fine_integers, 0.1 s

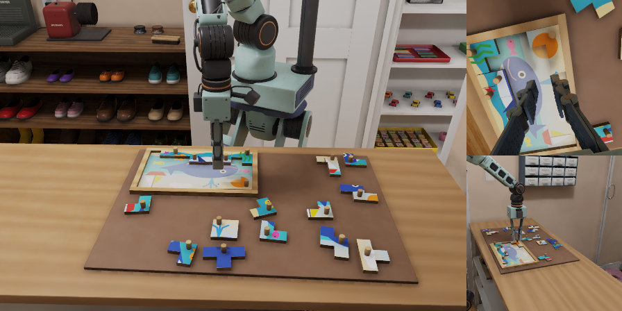R 487 106 84, 0 0 -100, 89 45 0, 24. Base. Camera 1217 507 618, -76 -37 -54, -44 90 0
48664,10553,8448,16380,26749,-19,2440,0,0,0

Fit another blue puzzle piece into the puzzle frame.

50569,16671,8248,16374,26744,83,2440,-3,1,0
